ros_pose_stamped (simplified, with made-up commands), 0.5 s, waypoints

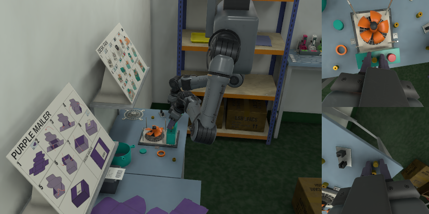R 285 -293 15, 0 0 -100, -71 -71 0, 27. L 279 -2 100, 35 -11 -93, -30 -95 0, 25. Base. Camera 101 1527 1134, 13 -85 -51, -99 -15 0
right_pose: {position: {x: 0.2853, y: -0.2931, z: 0.0149}, orientation: {x: -0.924, y: 0.383, z: 0.000, w: 0.001}}
right_gripper: {position: 0.0265}
left_pose: {position: {x: 0.2785, y: -0.0023, z: 0.1004}, orientation: {x: 0.971, y: -0.148, z: 0.186, w: 0.028}}
left_gripper: {position: 0.0248}
base: {forward: 0.0000, left: 0.0000, turn_left: 0.000}

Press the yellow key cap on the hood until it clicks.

right_pose: {position: {x: 0.2849, y: -0.2929, z: 0.0148}, orientation: {x: -0.923, y: 0.384, z: -0.001, w: 0.000}}
left_pose: {position: {x: 0.2794, y: 0.0001, z: 0.1151}, orientation: {x: 0.975, y: -0.151, z: 0.161, w: 0.023}}
base: {forward: -0.0002, left: 0.0003, turn_left: 0.000}
